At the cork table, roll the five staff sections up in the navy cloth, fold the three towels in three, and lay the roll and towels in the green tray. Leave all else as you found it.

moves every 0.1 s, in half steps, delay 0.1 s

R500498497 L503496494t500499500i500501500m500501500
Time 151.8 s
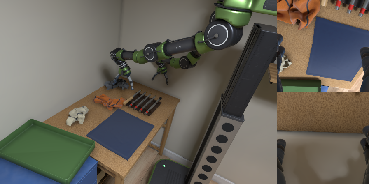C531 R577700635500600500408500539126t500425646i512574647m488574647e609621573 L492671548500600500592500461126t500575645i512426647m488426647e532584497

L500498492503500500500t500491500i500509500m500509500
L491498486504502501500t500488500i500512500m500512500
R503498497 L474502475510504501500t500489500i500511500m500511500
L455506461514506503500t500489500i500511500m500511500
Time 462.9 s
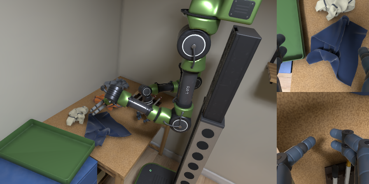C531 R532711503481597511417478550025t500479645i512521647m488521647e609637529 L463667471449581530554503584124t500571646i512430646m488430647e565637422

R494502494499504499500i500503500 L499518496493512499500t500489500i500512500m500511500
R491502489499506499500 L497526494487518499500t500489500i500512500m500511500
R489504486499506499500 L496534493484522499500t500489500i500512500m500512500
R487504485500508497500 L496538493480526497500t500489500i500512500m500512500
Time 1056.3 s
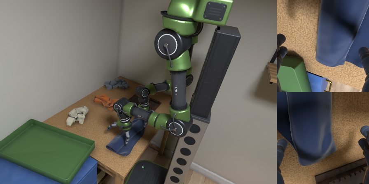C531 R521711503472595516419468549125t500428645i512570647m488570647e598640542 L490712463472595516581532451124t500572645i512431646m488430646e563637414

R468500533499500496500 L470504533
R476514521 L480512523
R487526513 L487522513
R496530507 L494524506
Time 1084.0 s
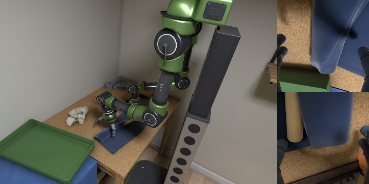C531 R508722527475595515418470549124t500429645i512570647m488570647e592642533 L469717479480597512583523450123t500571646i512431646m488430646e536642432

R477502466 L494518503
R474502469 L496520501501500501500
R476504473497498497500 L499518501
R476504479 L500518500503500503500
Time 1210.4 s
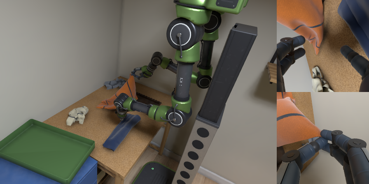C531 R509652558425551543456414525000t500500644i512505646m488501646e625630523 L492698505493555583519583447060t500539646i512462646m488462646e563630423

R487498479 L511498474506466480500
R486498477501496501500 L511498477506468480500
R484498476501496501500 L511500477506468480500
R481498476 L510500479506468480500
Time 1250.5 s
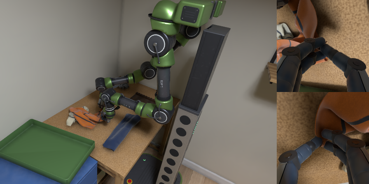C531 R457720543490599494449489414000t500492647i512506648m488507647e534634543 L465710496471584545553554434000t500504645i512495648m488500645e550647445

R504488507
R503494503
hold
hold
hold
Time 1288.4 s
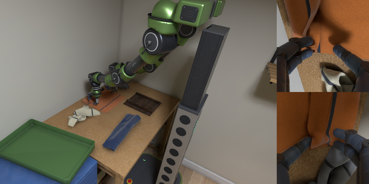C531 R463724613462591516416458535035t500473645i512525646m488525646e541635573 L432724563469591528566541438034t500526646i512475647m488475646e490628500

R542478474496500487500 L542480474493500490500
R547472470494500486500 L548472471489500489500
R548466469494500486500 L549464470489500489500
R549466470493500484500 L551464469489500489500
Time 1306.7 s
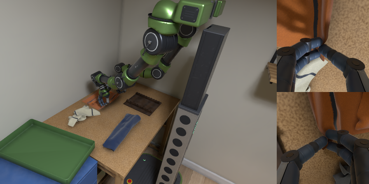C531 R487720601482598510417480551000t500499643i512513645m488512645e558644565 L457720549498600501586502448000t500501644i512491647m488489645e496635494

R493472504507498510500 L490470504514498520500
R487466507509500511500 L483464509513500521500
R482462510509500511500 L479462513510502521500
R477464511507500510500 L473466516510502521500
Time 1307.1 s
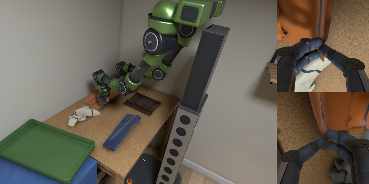C531 R486716602477597513417474550000t500499643i512513645m488512645e560645564 L455716550489599508585514450000t500501644i512491647m488490645e501638489

R475468514506500508500 L472470517510502521500
R472472517 L469474517510500521500
R468476519504500504500 L466476520510500518500
R463478520504498507500 L465478521510500516500
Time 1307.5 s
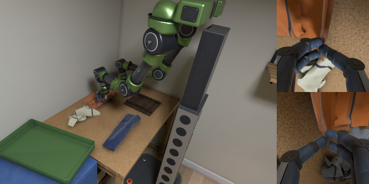C531 R481711604472595516419468549000t500499643i512513645m488512645e559644564 L450711553477596514582527450000t500501644i512491647m488490645e503640487

R461482523507498510500 L461482523510500516500
R459486524509500514500 L461484523510500516500
R459488524510500516500 L459490524510500516500
R461494523507500513500 L461494523507500513500
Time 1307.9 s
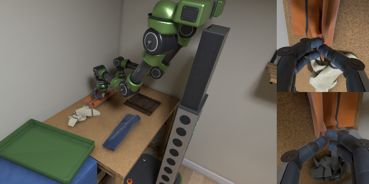C531 R474708608468593519420463547000t500499643i512513645m488512645e555643566 L443708557468593519579537452000t500501644i512491647m488490645e502639488

R461498523507500510500 L461500523506500511500
R459504524506500508500 L461504523506500508500
R461508523504500507500 L461508523504500507500
R462510521504500507500 L463510520503500506500
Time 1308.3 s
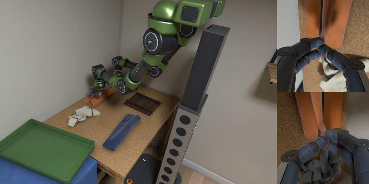C531 R467708613462590523423455546000t500499643i512513645m488512645e551641568 L436708562462590523577545454000t500501644i512491647m488490645e499637491

R468510519503500506500 L468510519503500506500
R476508513 L476508513
R486506509501500504500 L484506507503500503500
hold
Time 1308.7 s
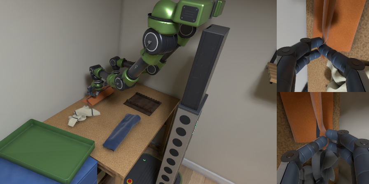C531 R460710617459588524425452545000t500499643i512513645m488512645e546638571 L429710565459588525575548455000t500501644i512491647m488490645e494633496

hold
L501498499
R501498499
hold
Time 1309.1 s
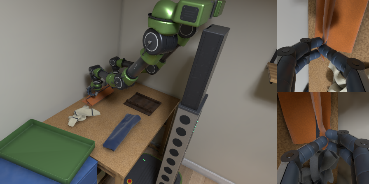C531 R460710617458587525425451545000t500499643i512513645m488512645e546638571 L429710566459588525575548455000t500501644i512491647m488490645e494633496

hold
L501498499
hold
R501496499e496508501 L501496499e499510501
Re497520500 Le501522499
Re500532500 Le503536497
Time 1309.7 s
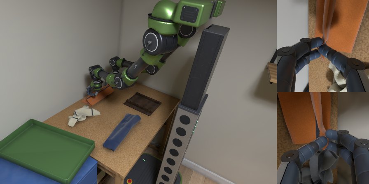C531 R460710617458587525425451545000t500499643i512513645m488512645e546638571 L428710566459587525575548455000t500501644i512491647m488490645e494633496

Re500538500 Le503542497
Re500544500 Le503546497
Re497546500 Le501550499
Re497548500 Le501550499
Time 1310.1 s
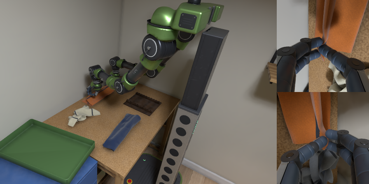C531 R460710617458587525425451545000t500499643i512513645m488512645e546644571 L428710566459587525575548455000t500501644i512491647m488490645e495640495

Re496546501 Le500550500
Re496544501 Le499546501
Re494538503 L501500499e499540501
Re494530503 Le497532503
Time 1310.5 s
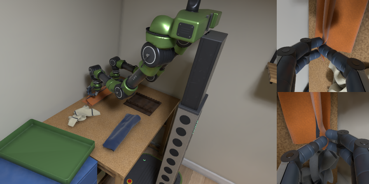C531 R460710617458587525425451545000t500499643i512513645m488512645e547653571 L428710566459587525575548455000t500501644i512491647m488490645e495649494

R501500499
Re494512503 Le497514503
hold
hold
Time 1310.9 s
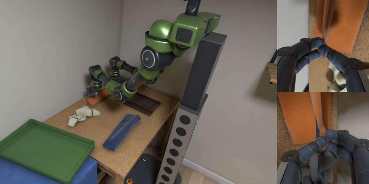C531 R460710617458587525425451545000t500499643i512513645m488512645e547658571 L428710566459587525575548455000t500501644i512491647m488490645e495653494

hold
hold
R499502499500500497500 L497502500
R493504501 L494504503499500499500
R486510506499500496500 L487510507497500497500
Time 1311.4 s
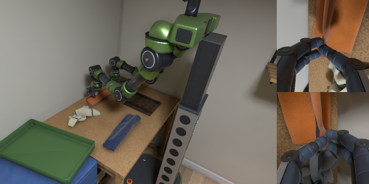C531 R460710617458587525425451545000t500499643i512513645m488512645e546658571 L428710566459588525575548455000t500501644i512491647m488490645e495654494

R482518510496500493500 L482516510497500494500
R476524513494502492500 L476524513494500492500
R473528516494502489500 L473530516494500492500
R472532514494502489500 L473534516493500490500
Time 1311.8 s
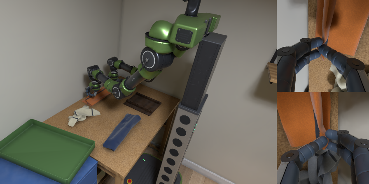C531 R456713619462589523423455546000t500499643i512513645m488512645e541655574 L425713568461589523576545454000t500501644i512491647m488490645e491650498

R475534514494500489500 L475534514494500489500
R477532511494500492500 L477532511494500489500
R483528509494500492500 L482528510496500490500
R489522506496500493500 L489522506496500493500
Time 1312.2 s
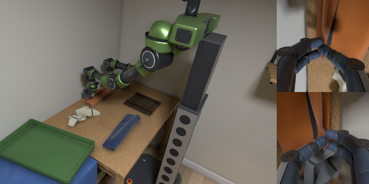C531 R452719622468593520421462548000t500499643i512513645m488512645e532646579 L421720571467592520579538452000t500501644i512491647m488490645e482639506

R494514503 Le444380557
L503502494e462412538
hold
R504498499500500500500
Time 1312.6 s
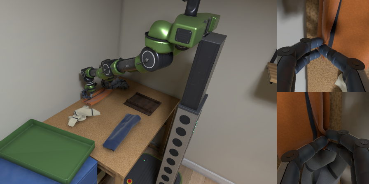C531 R450723623471594518420466549000t500499643i512513645m488512645e526640582 L418723572470594518580535452000t500501644i512491647m488490645e472619516

hold
hold
hold
hold
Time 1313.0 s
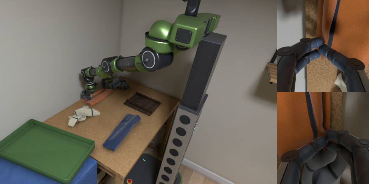C531 R450723623471594518420466549000t500499643i512513645m488512645e526640582 L419723572470594518580535452000t500501644i512491647m488490645e472619516

R503496497
R504496496 Le508522491
R506498494 L510496493e523560477
R511498491 L514496489e537584463
R517498489 L523498483
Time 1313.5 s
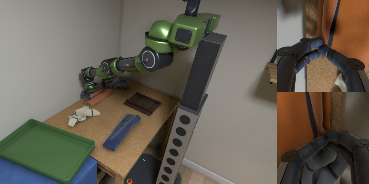C531 R450723623471594518420466549000t500499643i512513645m488512645e527641581 L419723572470594518580535452000t500501644i512491647m488490645e476627513

R524500484 L527498481
R527500484 L530498481
R524500484 L524498484
R517500489 L518498487
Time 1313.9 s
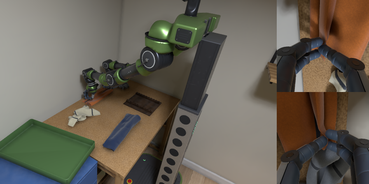C531 R453723621471594518420466549000t500499643i512513645m488512645e530645579 L422723570470594518580535451000t500501644i512491647m488490645e481637508

R511500491 L511498491
hold
hold
hold
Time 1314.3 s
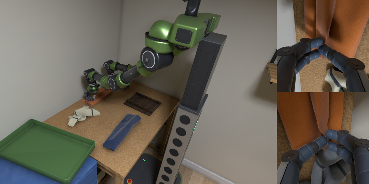C531 R455723619471594518420466549000t500499643i512513645m488512645e533648578 L425723568470594518580535452000t500501644i512491647m488490645e484641505

hold
R504492499 L503492497501500501500
R504484499503500503500 L503484497503500503500
R506472497504500507500 L506472494504500507500
R508460494507500510500 L508462494506500508500
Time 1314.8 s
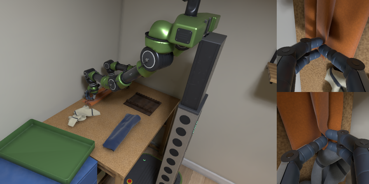C531 R456723619471594518420465549000t500499643i512513645m488512645e533648578 L425722568469593518580536452000t500501644i512491647m488490645e485642504

R513452490507500513500 L516454490507500513500
R518450487509500514500 L518450487509500514500
R524456484509500514500 L524456484509500514500
R530462481507500513500 L528462483507500513500
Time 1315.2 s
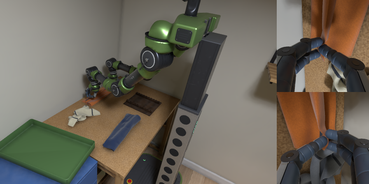C531 R457715618464591522422458547000t500499643i512513645m488512645e540654574 L426715567464591522578542453000t500501644i512491647m488490645e491650498

R535470479506500511500 L535470479
R542474474506500511500 L542474474503500506500
R547478470506500511500 L547478470501500504500
R551484469507500510500 L551484469503500506500
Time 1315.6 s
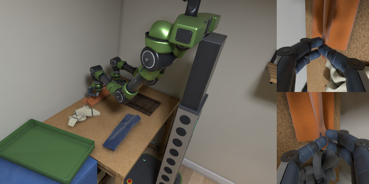C531 R462710615458587526426451545000t500499643i512513645m488512645e549660569 L432709564459588525575548455000t500501644i512491647m488490645e498656492

R551492469506500508500 L552492467504500504500
R551500469 L551500469504500504500
R549508470 L548508469504500501500
R548516471 L547516470
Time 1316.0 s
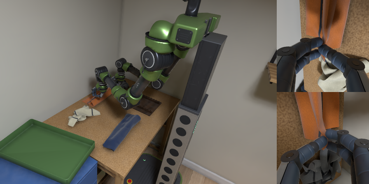C531 R471708610453584528428445543000t500499643i512513645m488512645e560665563 L440708559456586527574551456000t500501644i512491647m488490645e506662485

R547522473499500499500 L545524471500500497500
R544526473497500497500 L544528473497500497500
R539528474497500494500 L539530477496500496500
R537534477496500493500 L537532477496500493500
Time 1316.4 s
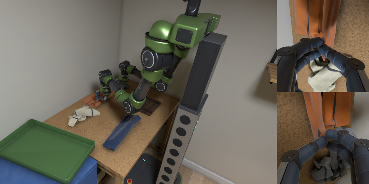C531 R479711605454584528428446544000t500499643i512513645m488512645e568667559 L448711554457586527574551456000t500501644i512491647m488490645e511665478

R532536481496500490500 L531536480494500492500
R528542483494500489500 L527542481493500490500
R523542486494500489500 L523544486493500490500
R518540487493500490500 L520540489494500492500
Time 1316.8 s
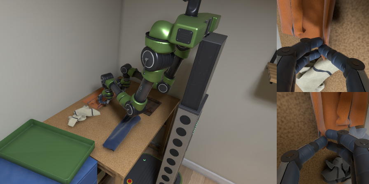C531 R484718602458587526425451545000t500499643i512513645m488512645e572668557 L454718550461589524576546454000t500501644i512491647m488490645e514666476

R514530491494500492500 L514530491496500493500
R511520494496500493500 L510520493
R506510497
R503504497 L503504497
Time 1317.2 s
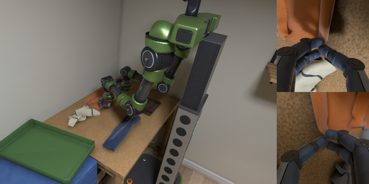C531 R487724600463590522423457547000t500499643i512513645m488512645e571668557 L456724549464591521578541453000t500501644i512491647m488490645e514666476

hold
hold
hold
R499494501501500501500 L500494500
R496490501 L496490501
